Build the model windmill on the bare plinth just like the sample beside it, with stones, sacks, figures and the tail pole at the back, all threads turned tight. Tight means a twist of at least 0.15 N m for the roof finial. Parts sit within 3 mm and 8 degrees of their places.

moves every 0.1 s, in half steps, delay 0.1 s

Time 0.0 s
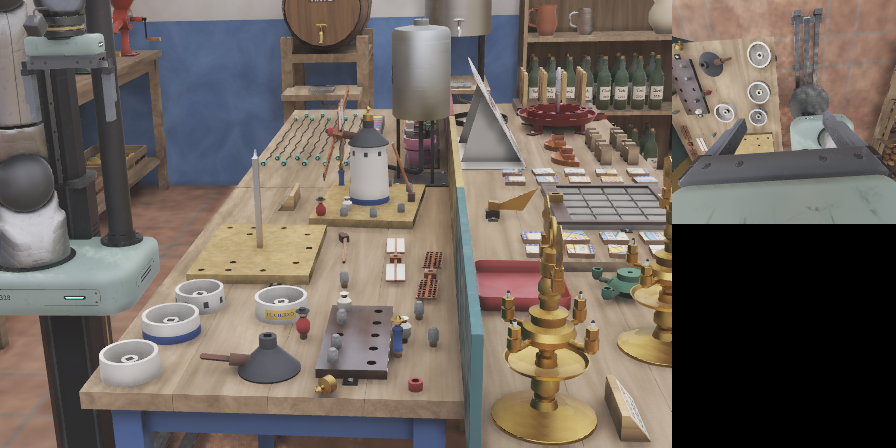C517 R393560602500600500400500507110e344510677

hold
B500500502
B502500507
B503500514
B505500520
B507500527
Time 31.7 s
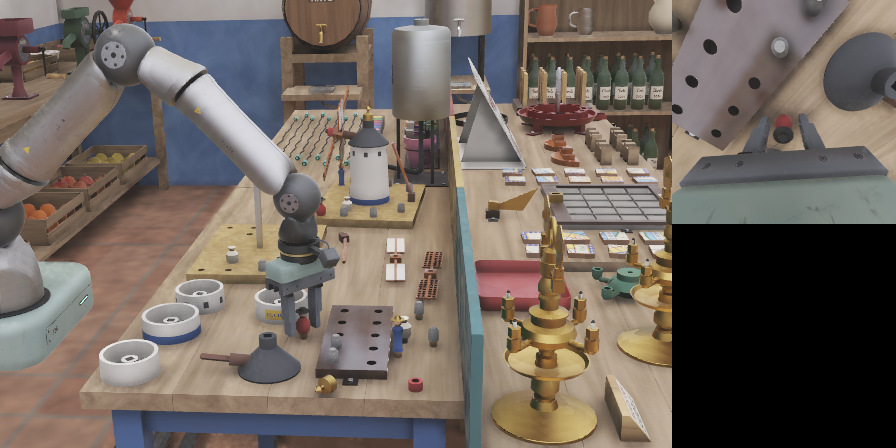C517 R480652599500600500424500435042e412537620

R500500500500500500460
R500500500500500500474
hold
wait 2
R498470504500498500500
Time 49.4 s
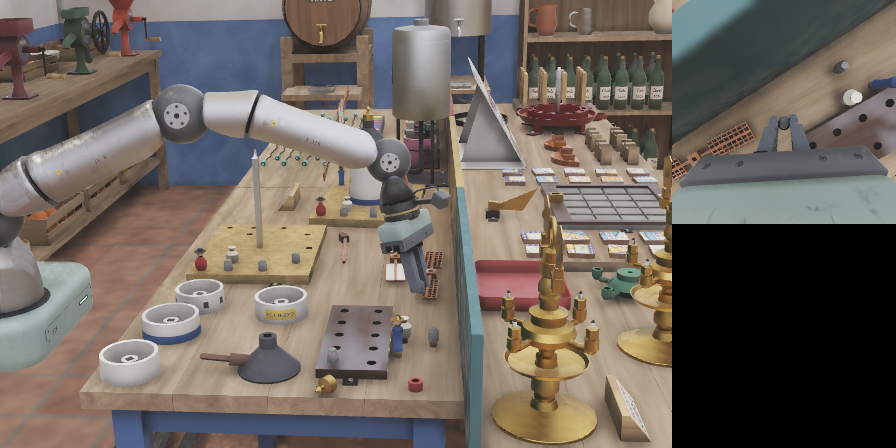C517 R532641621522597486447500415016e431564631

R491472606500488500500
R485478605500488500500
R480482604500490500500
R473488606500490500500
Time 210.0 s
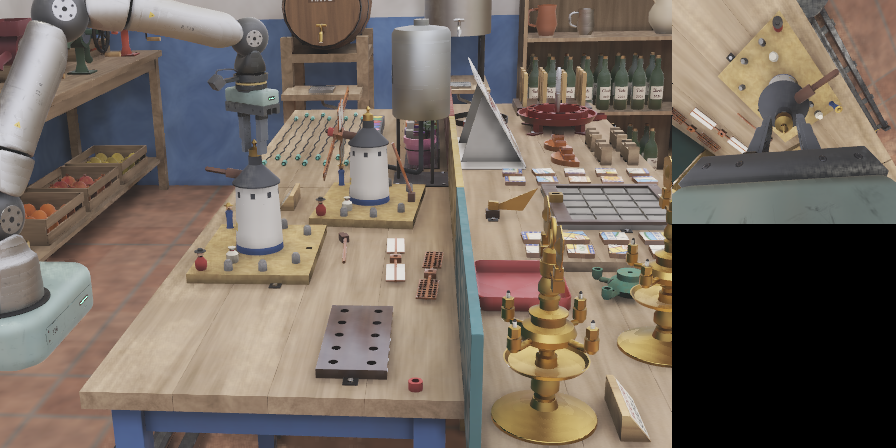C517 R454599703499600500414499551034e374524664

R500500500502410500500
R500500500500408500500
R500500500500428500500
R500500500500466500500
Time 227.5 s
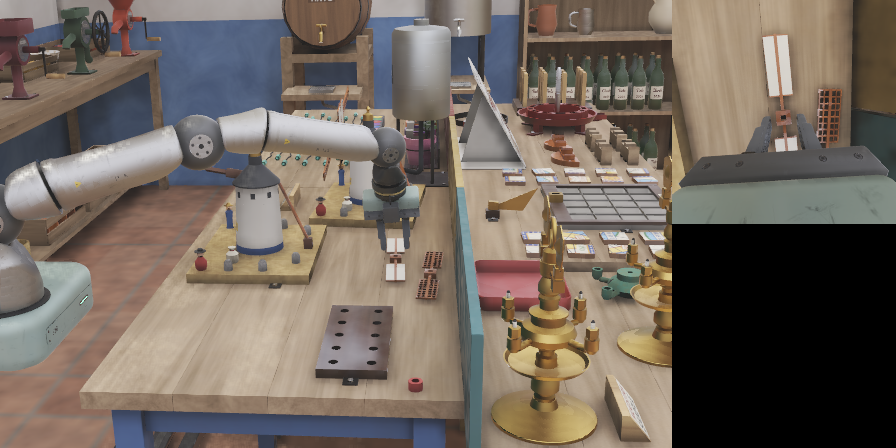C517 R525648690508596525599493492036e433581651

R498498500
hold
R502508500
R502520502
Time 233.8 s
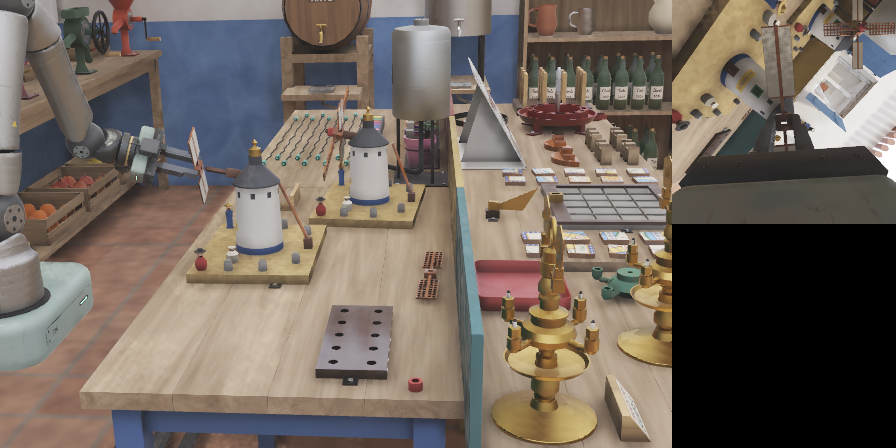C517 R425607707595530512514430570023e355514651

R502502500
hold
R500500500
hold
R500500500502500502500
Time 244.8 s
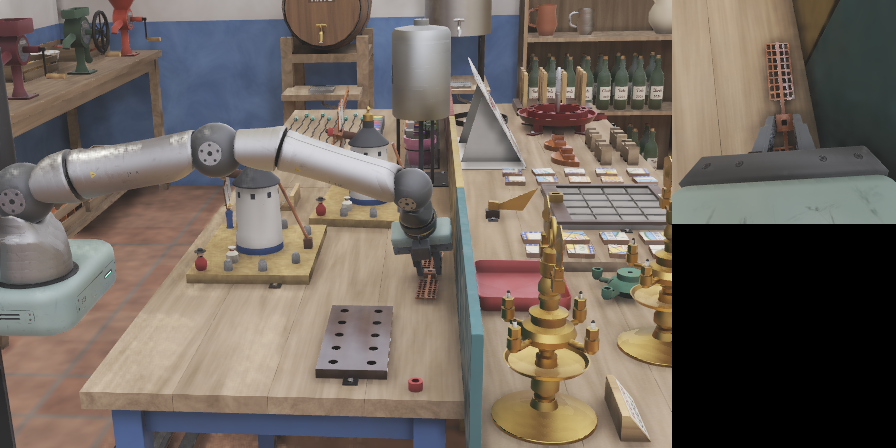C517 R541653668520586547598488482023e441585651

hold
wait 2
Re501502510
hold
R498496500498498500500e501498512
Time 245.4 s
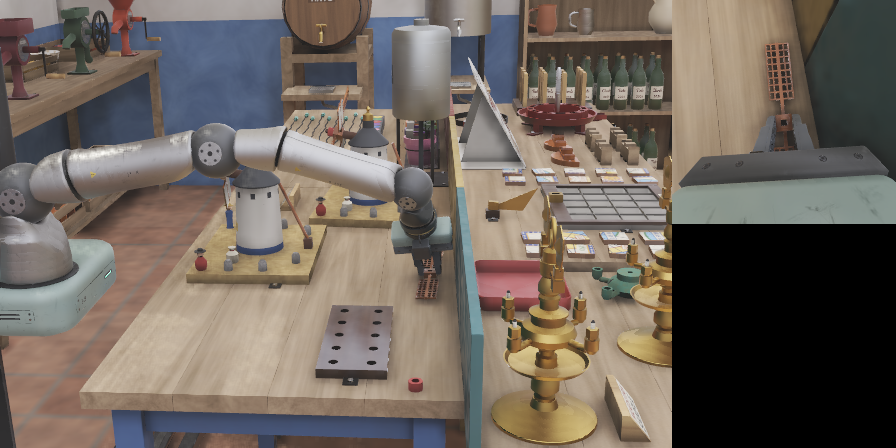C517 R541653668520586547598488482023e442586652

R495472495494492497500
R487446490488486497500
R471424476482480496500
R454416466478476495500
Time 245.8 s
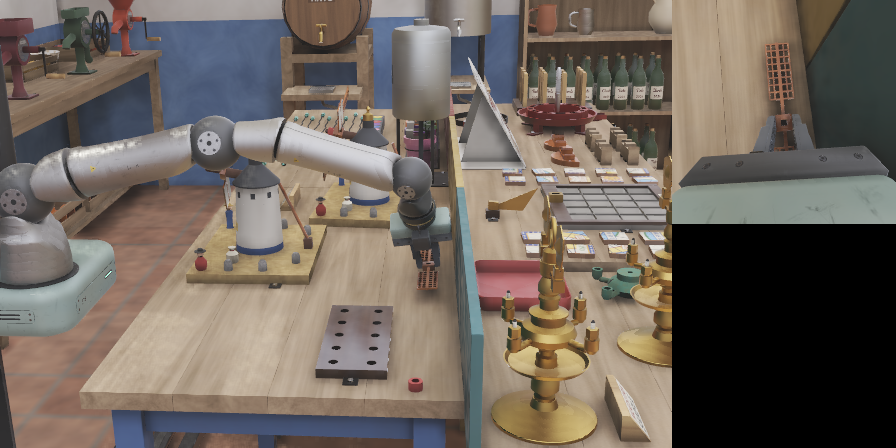C517 R540647667518588544598486488023e441581654

R442412463478476495500
R438414466480476496500
R433418468480478498500
R429418469480478498500
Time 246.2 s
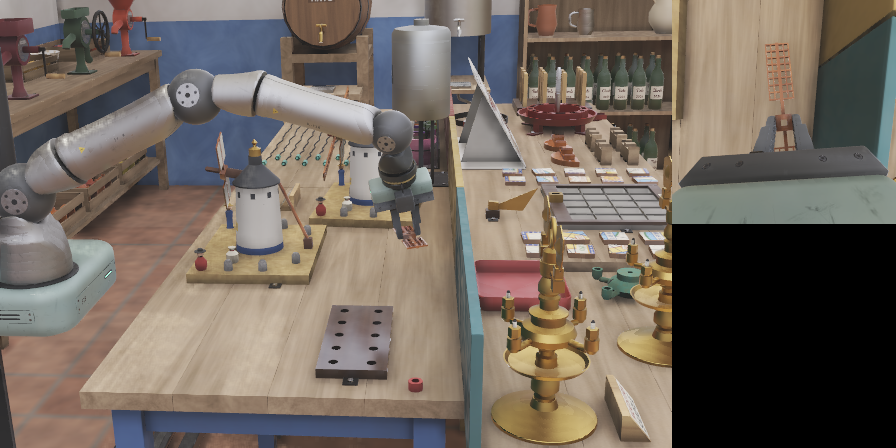C517 R528629659515593533598481508023e432559657

R427422471480478496500
R425424473480478496500
R420426476480480496500e425422519
R418430480480480498500e419428520
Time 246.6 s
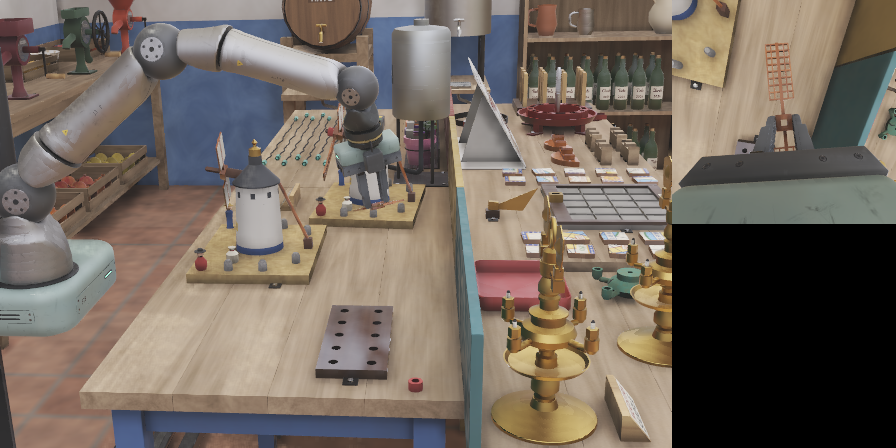C517 R510609652514597520594480529023e412535661

R414432482480478498500e416434514
R413434483480476496500
R411436489480476496500
R408440493480478498500
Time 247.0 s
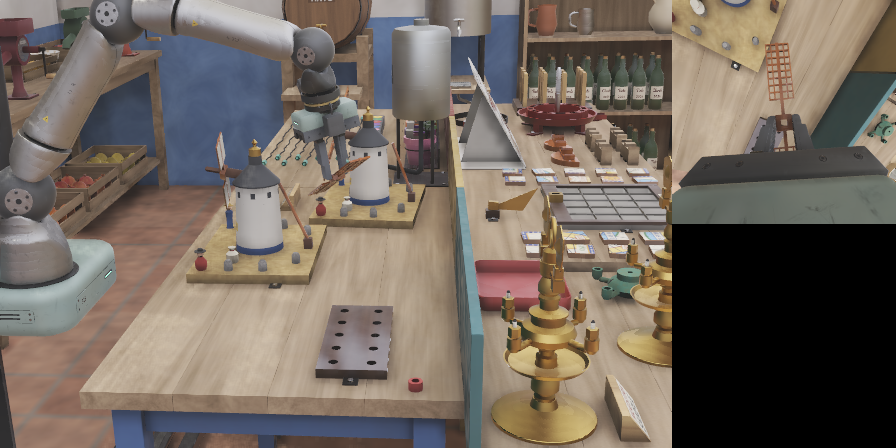C517 R493596648515598510588482545023e397524663

R406446495478478495500
R403450498478476495500
R401452504478474495500
R402458510476474495500
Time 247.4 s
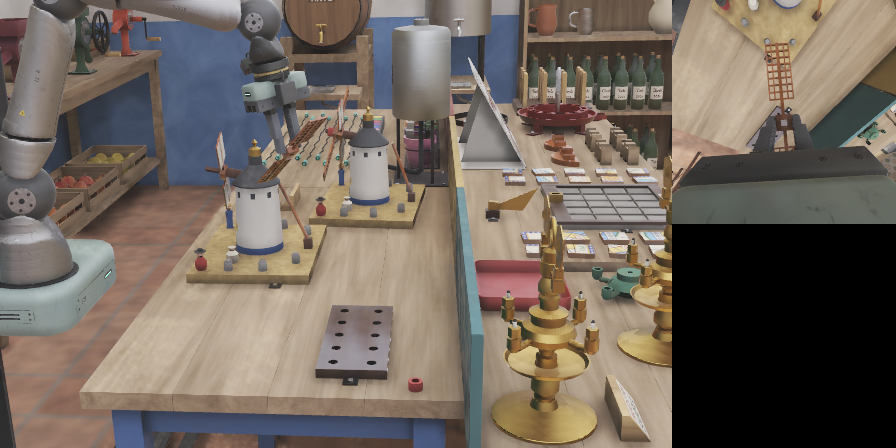C517 R472584647519598497577487562023e373513662

R399464516476474495500
R401470522476472495500
R402478526474472495500
R405484533474472495500
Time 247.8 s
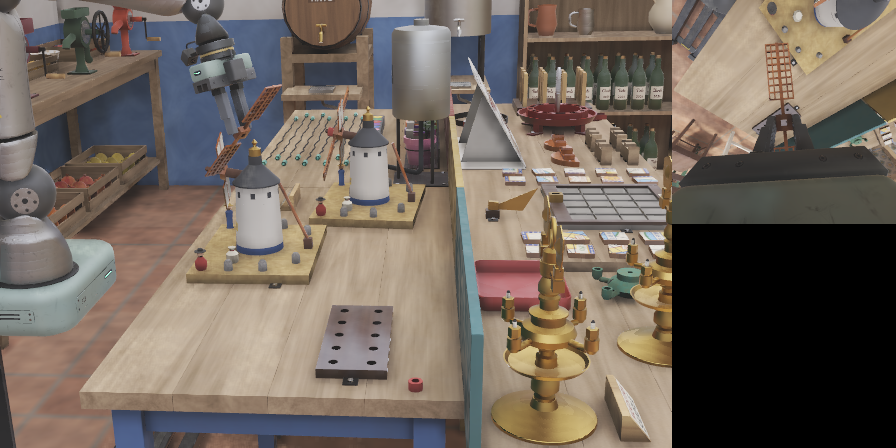C517 R450576651525596484562496578023e346510655

R413492540476472497500
R416500542476474495500
R424508547474472495500e439522452
R429514552476472495500e467520436
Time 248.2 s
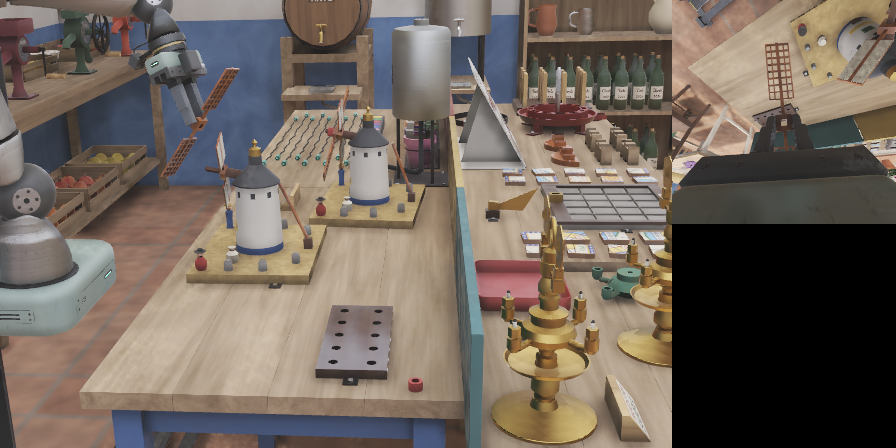C517 R431574659534590473544510589023e325514647

R439522557476472495500e487516444
R444528562476472495500e495508471
R452534565476472495500
R462538566476472495500
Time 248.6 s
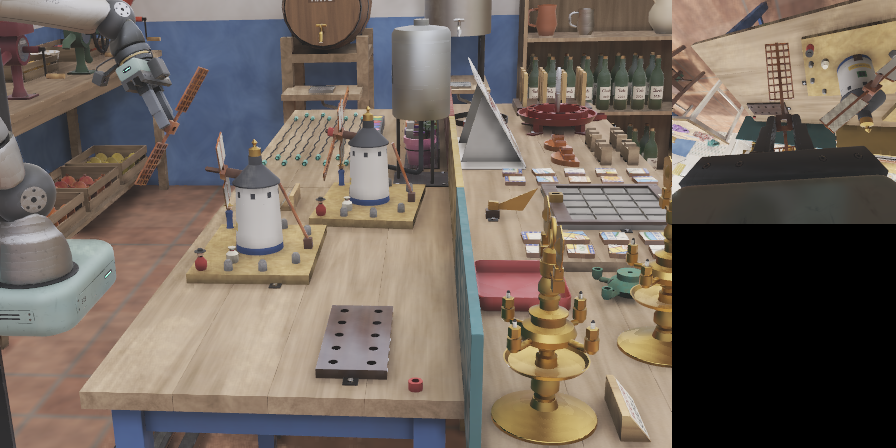C517 R416578671545582465525526593023e319517636

R474544569476472495500
R483550573476472495500
R493554572476472495500
R504554569476472495500
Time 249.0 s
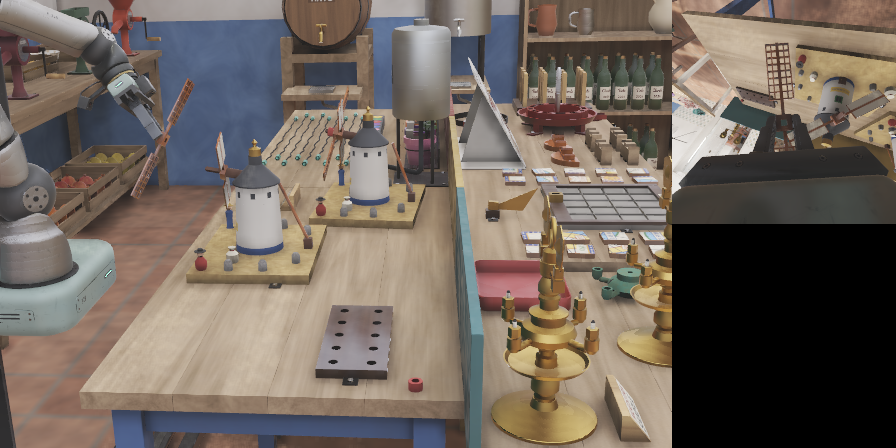C517 R410589688558571461505545589023e329513645

R516554564476472495500
R525550557477472493500
R537542543477472493500
R539530529480474496500
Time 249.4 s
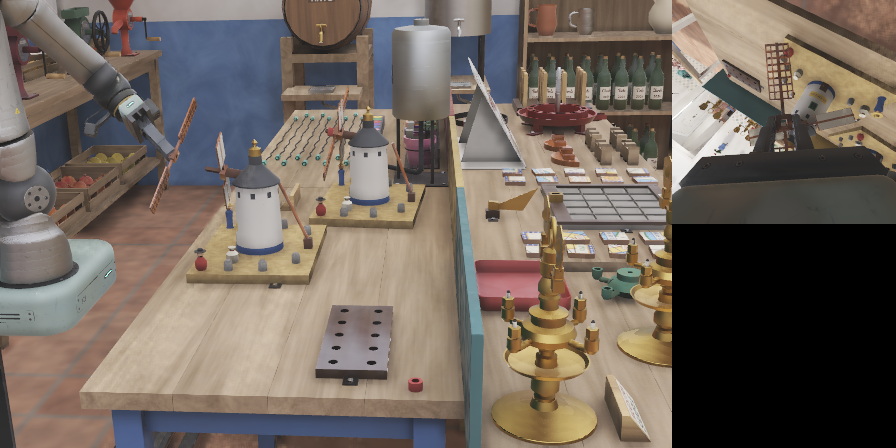C517 R414601702569561462490561578023e344510661

R524516515488486499500
hold
hold
hold
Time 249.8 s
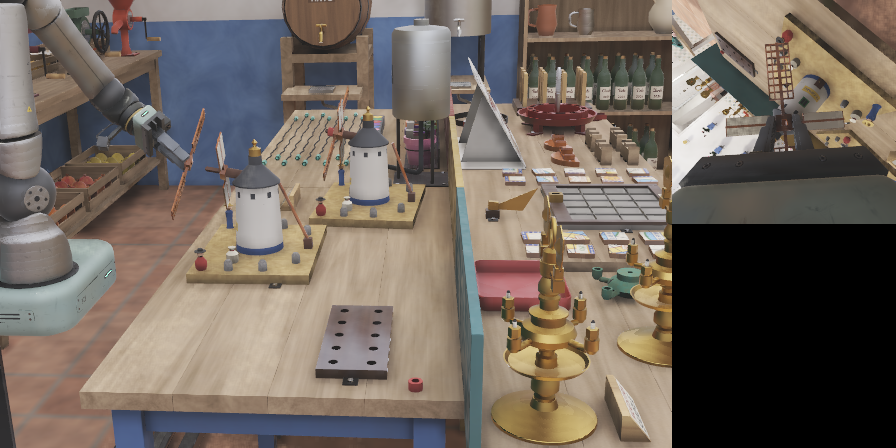C517 R418604704574557463484567572023e348510664

hold
hold
R500500498
hold
R500500498
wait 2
R500500500502500498500
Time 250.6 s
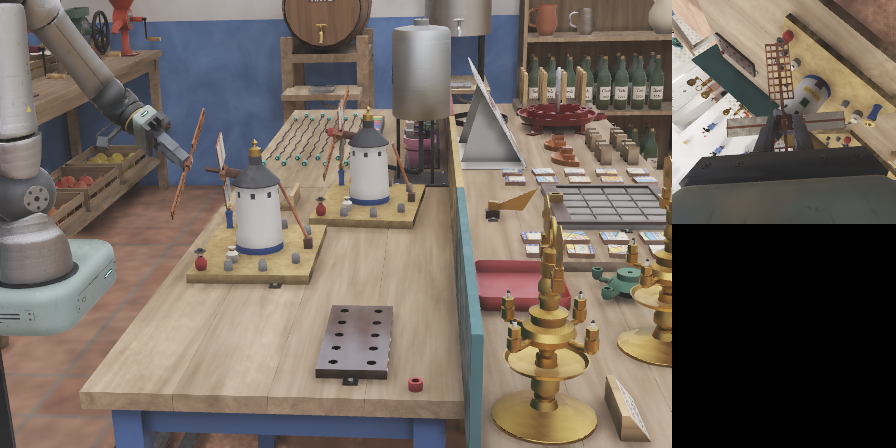C517 R418604704573557463484567572023e348510664

R500498500505502495500
R498498502507506491500
R498500502505506493500
hold
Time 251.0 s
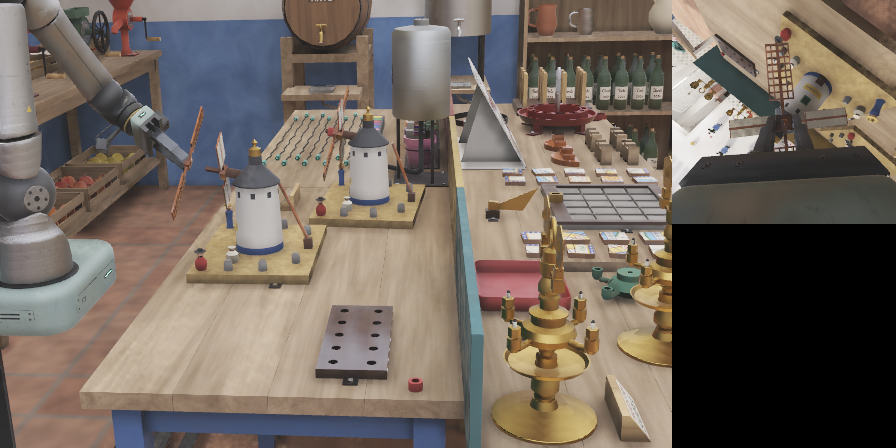C517 R418603704575555463489565575023e348510664

hold
hold
R507506505500498498500
R515514510
R521516511498500498500
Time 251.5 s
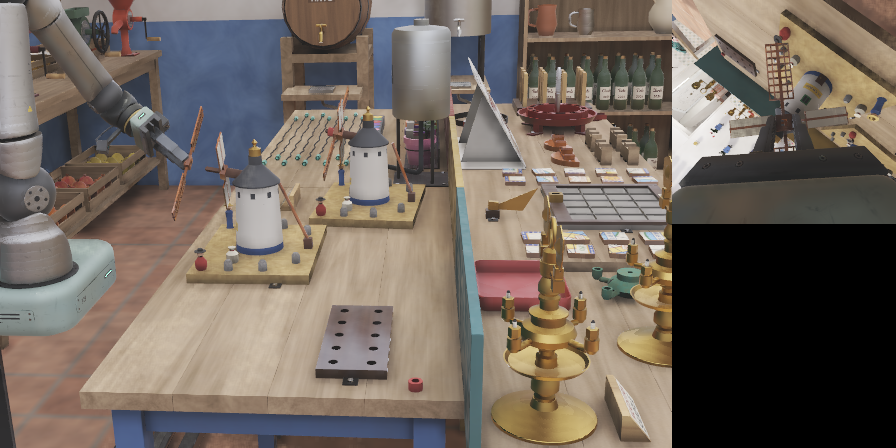C517 R418604704576554464490565575023e349510665

R521512509498500496500
R520508504
R516504500
R510502499
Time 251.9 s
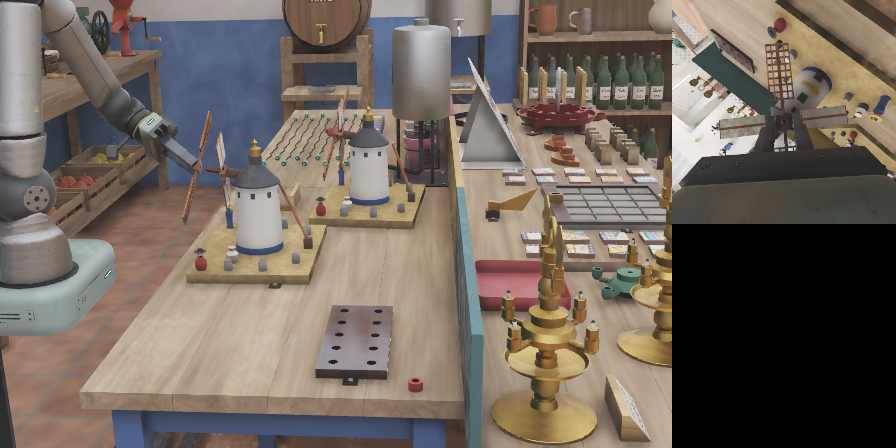C517 R423607706577552463491566575023e354511670

hold
hold
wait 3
R504500500
R508502499
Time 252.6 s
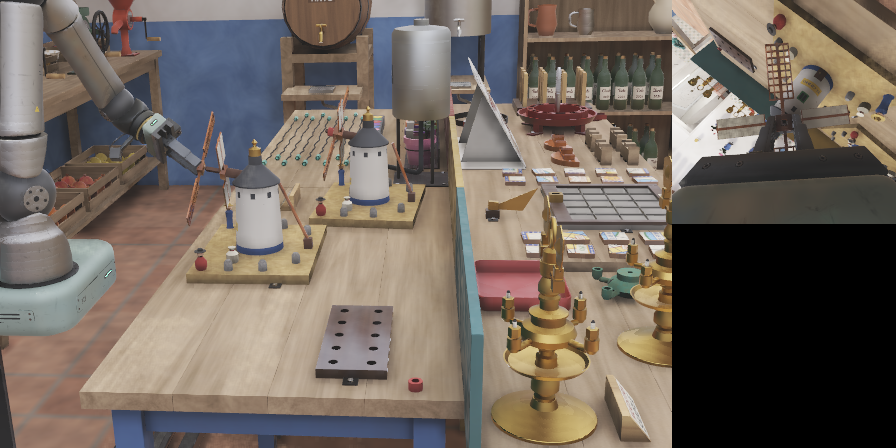C517 R424607706577552463491566575023e355511670

R510502499
R510502499
R510502499
R510500499
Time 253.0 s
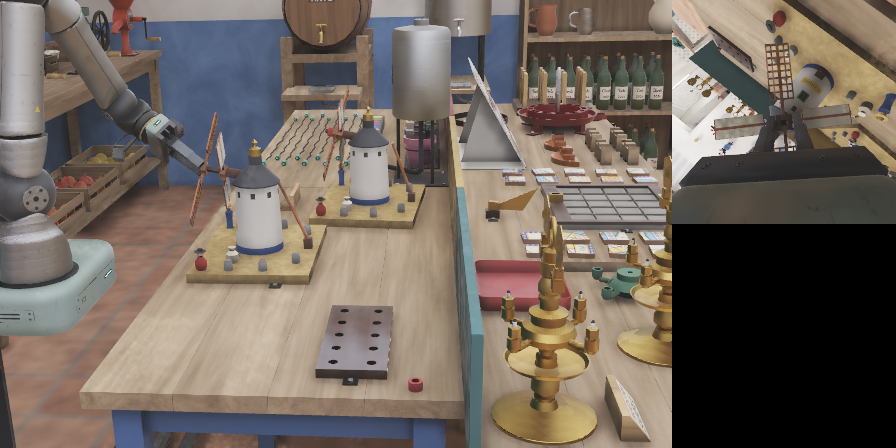C517 R426607706577553463491566575023e356511671

R510500499
R510500499
R510502499
R510502499
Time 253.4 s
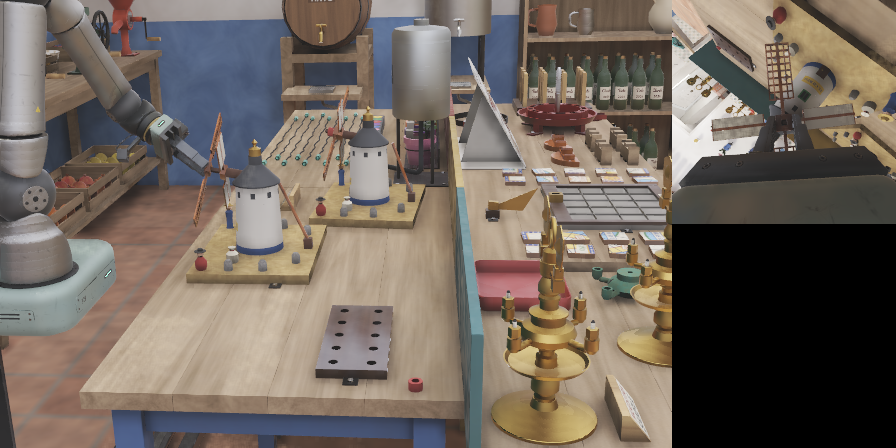C517 R428608706577553463491566575023e357511671

R510502499
R510502499
R510500499
R510500499
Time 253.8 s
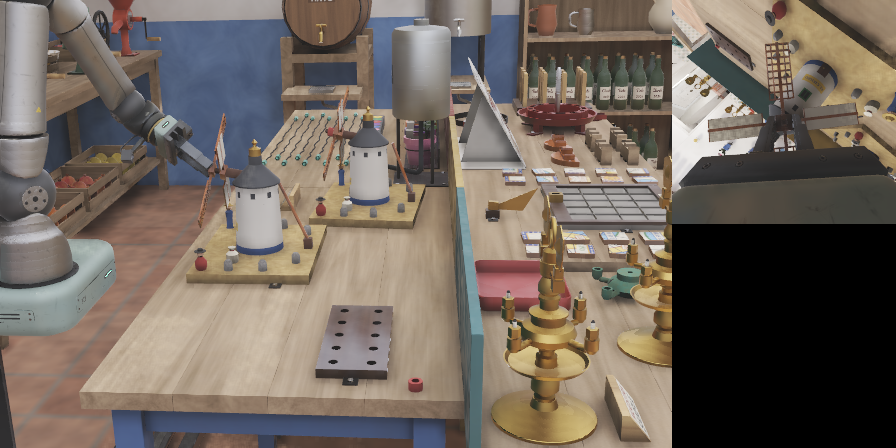C517 R431608705577552463491566575023e358511672

R510502499
R510502499
R510502499
R508500499
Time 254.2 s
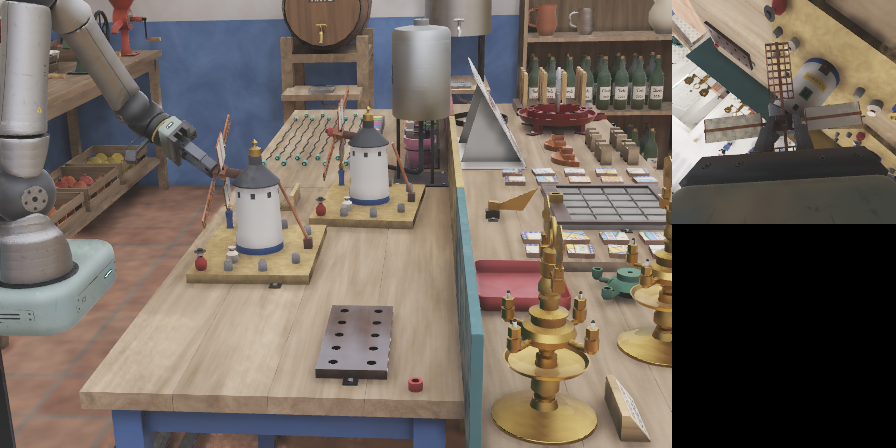C517 R433609705577553463491566575023e359511672

R506500501
hold
hold
R502500500500500500500
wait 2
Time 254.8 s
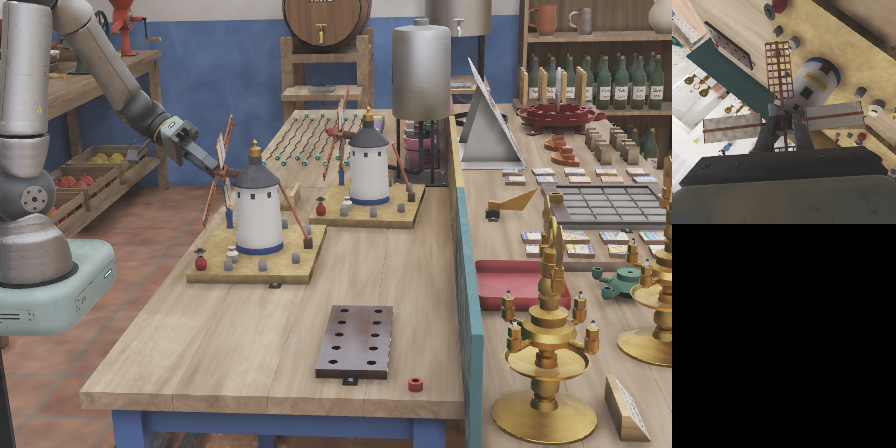C517 R433609705576553463491566575023e360511672

hold
R500500500
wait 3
R500500500500500500513
hold
hold
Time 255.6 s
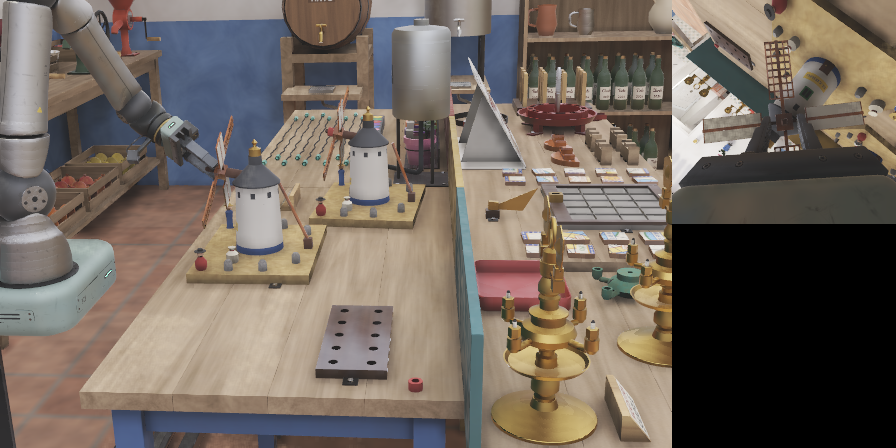C517 R433609705576553463491566575036e359511672

hold
R496496503
R476478511500498500500
R464454516
R473426503
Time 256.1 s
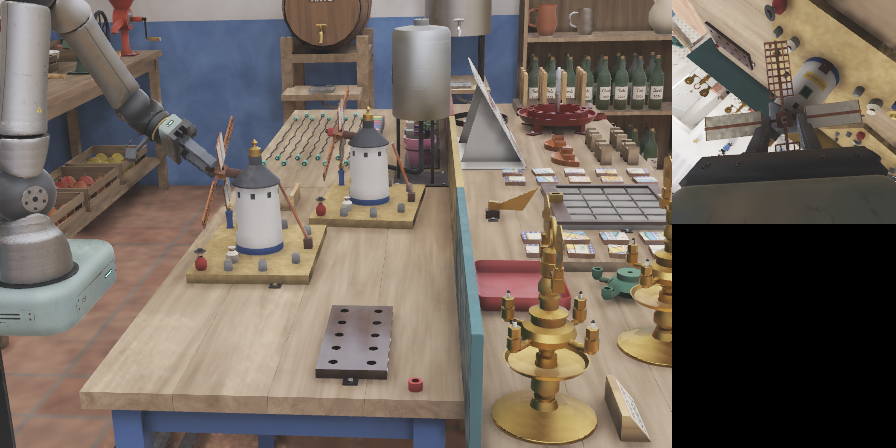C517 R431607706577553463490566575036e357511671

R494408485502502500504
R512406463506510499500
R526414449510516497500
R538426436512520497500
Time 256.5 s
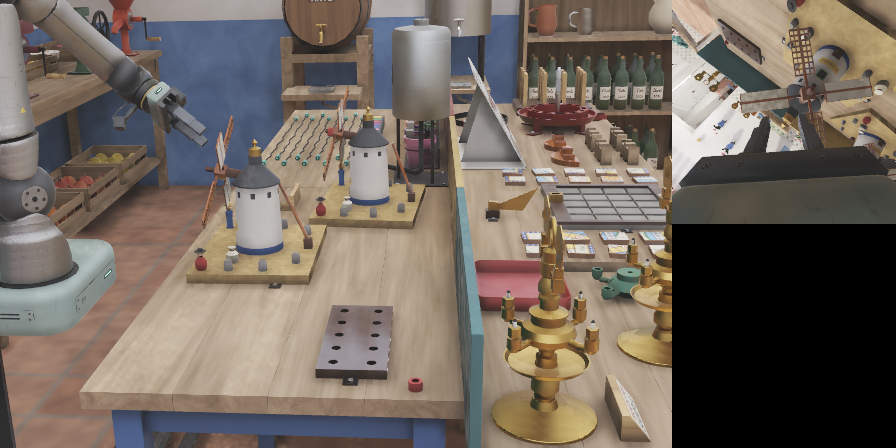C517 R429588703576553463493564576040e344510660

R543434427512520497500
R548444423512520497500
R550452419512520497500
R552460418510520499500
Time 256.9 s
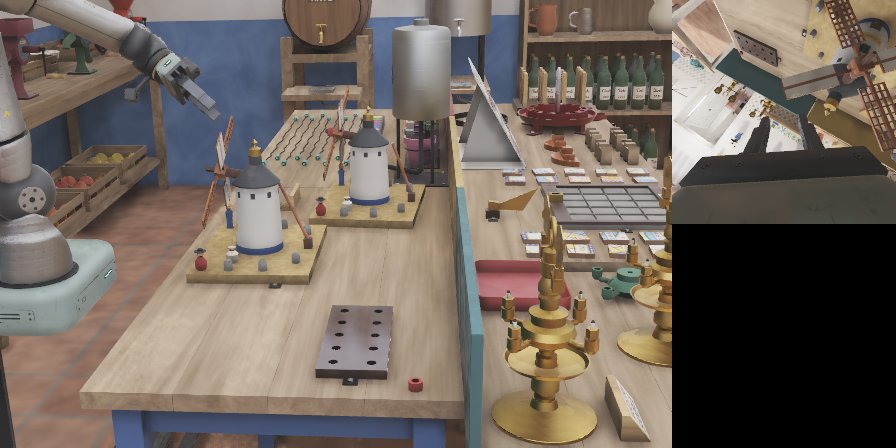C517 R438574688571556457505556583040e336511653

R552466416510518499500
R555472414510518497500
R555478412510518497500
R557484412512518497500
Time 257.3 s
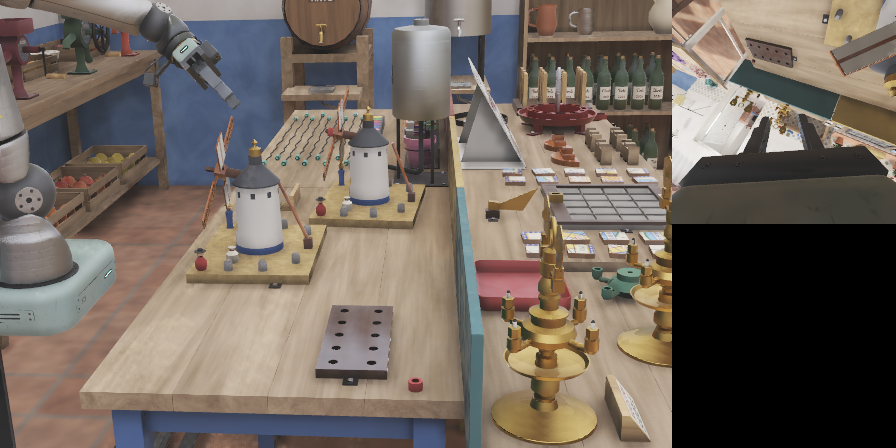C517 R450566669564560452518549585040e336511653

R557488412512518497500
R557494412510518497500
R557500412510518497500
R557504412510518497500
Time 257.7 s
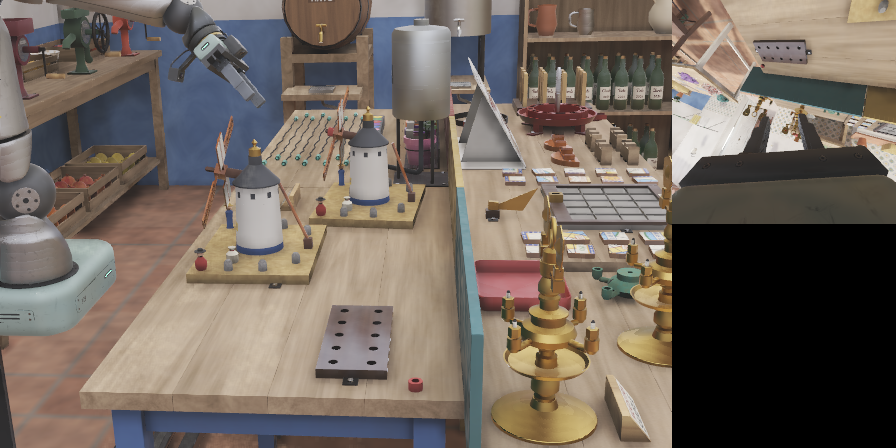C517 R462563650558563449531541586040e342510656

R557508412510518497500
R557512412510516497500
R557516412510516497500
R557522414510518499500
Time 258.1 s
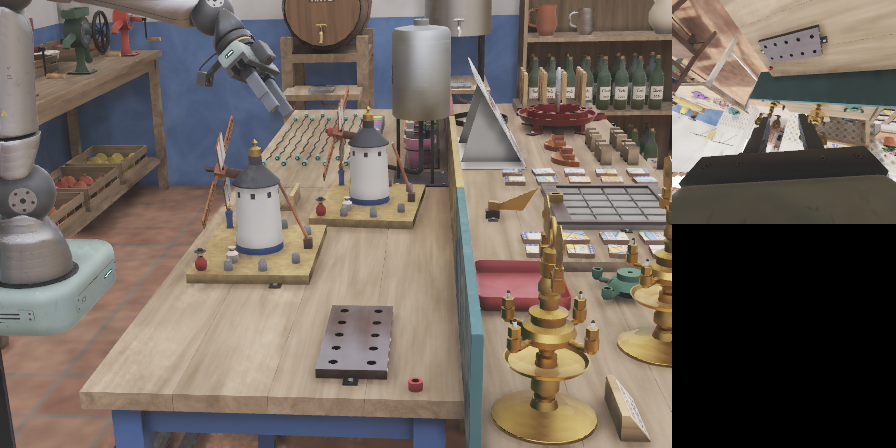C517 R475565630552567447543533584040e355510659

R556526416510518499500
R554530416510516497500
R554534416510516497500
R554538420510518497500
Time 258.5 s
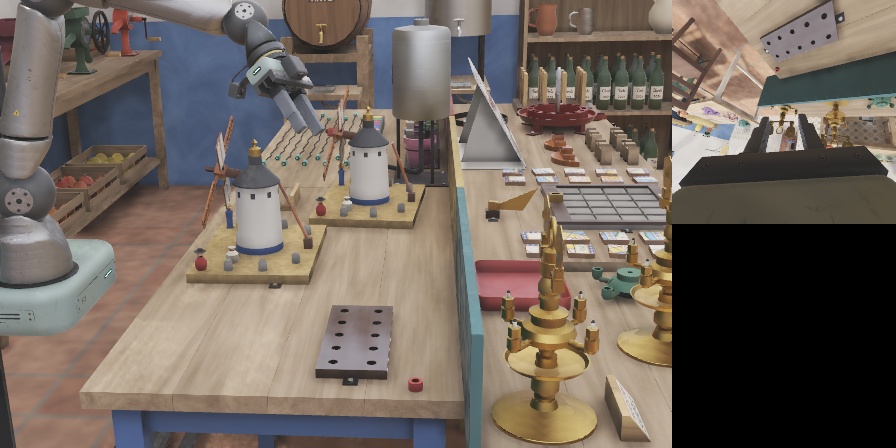C517 R487571611546571447554525580040e373513660

R554544422510518497500
R550548423510516497500
R550554423510516497500
R549558427510516497500
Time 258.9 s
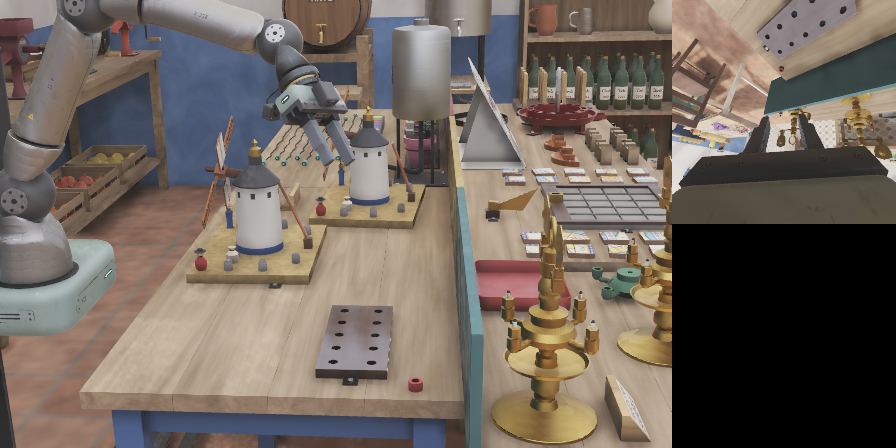C517 R499580593539575447565518574040e392521655

R547562429510518499500e579558465
R544566433510518499500e575562463
R544572437510516497500e568566458
R540576438510516497500
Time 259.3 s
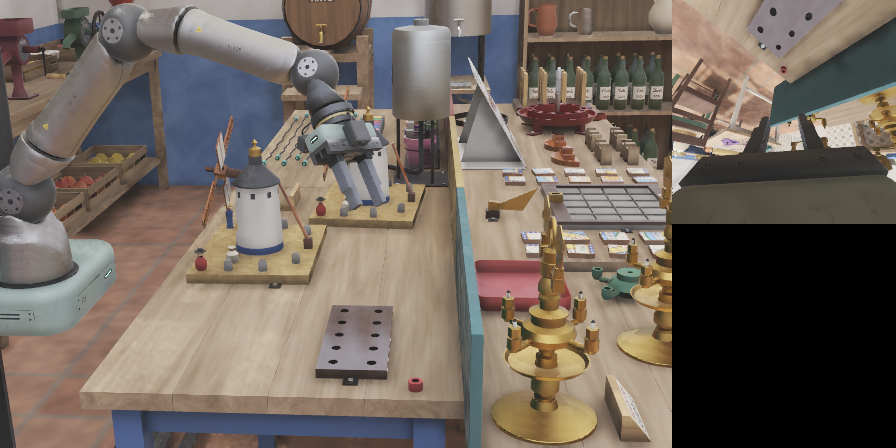C517 R511596576532580449575511565040e413537644

R537580442510516497500
R534584448510516497500
R532590453510516497500
R529594459510518497500
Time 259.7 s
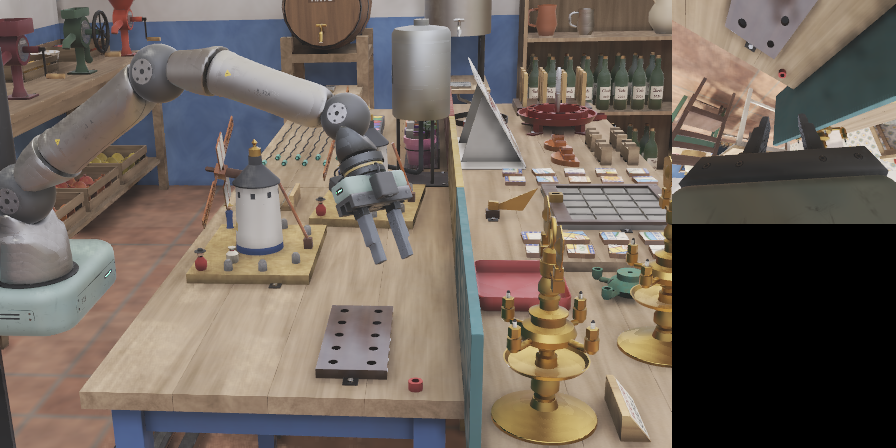C517 R518612565528583452582505557040e423550636

R524596465508516499500
R520600470508514499500
R515600478506510499500
R510590483504506498500
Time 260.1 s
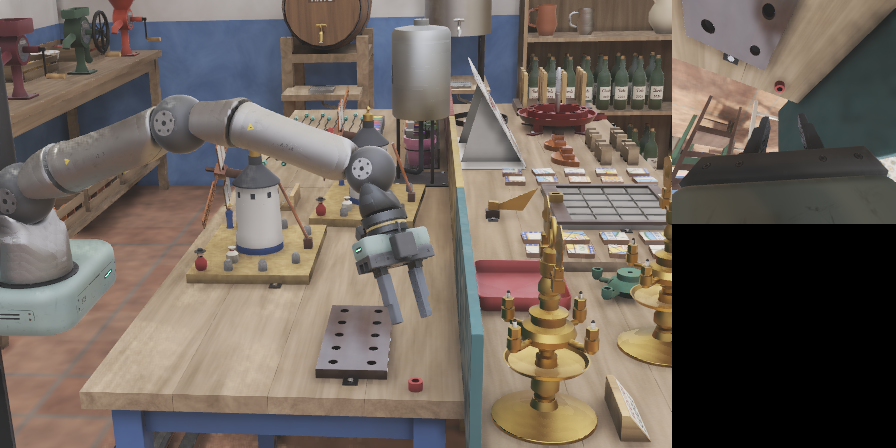C517 R524633557523586455589501546040e431571627

R507570491
R503540494
hold
hold
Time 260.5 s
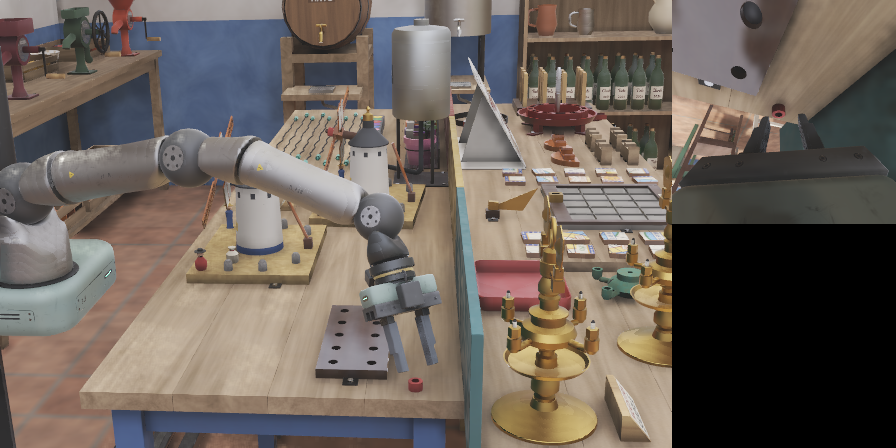C517 R525649554522587456590499544040e434582623

hold
R500500500
hold
hold
R500500502
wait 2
